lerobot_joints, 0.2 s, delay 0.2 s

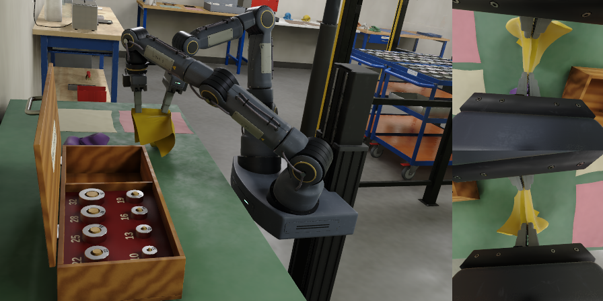R joints -56 9 -40 105 -20 63 24, 421 -168 154, 23 0 -97, 0 -100 0, 2. L joints -40 73 23 16 -32 110 -136, 508 -168 152, -9 0 -100, 1 100 0, 2. Torso joints 425. Base. Camera 723 1292 616, -32 -87 -37, -95 30 12
{"right_j1.pos": -56.4, "right_j2.pos": 8.6, "right_j3.pos": -39.5, "right_j4.pos": 105.0, "right_j5.pos": -19.8, "right_j6.pos": 62.7, "right_j7.pos": 23.7, "right_grip.pos": 2, "left_j1.pos": -39.9, "left_j2.pos": 73.3, "left_j3.pos": 22.6, "left_j4.pos": 15.7, "left_j5.pos": -32.2, "left_j6.pos": 109.7, "left_j7.pos": -135.7, "left_grip.pos": 2, "t1.pos": 424.6, "forward.pos": 0.0, "left.pos": 0.0, "turn_left.pos": 0.0}

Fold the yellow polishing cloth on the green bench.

{"right_j1.pos": -56.8, "right_j2.pos": 9.6, "right_j3.pos": -39.0, "right_j4.pos": 106.8, "right_j5.pos": -19.6, "right_j6.pos": 60.5, "right_j7.pos": 25.4, "right_grip.pos": 0, "left_j1.pos": -37.1, "left_j2.pos": 68.8, "left_j3.pos": 23.1, "left_j4.pos": 26.9, "left_j5.pos": -31.5, "left_j6.pos": 104.1, "left_j7.pos": -133.1, "left_grip.pos": 0, "t1.pos": 424.6, "forward.pos": 0.0, "left.pos": 0.0, "turn_left.pos": 0.0}
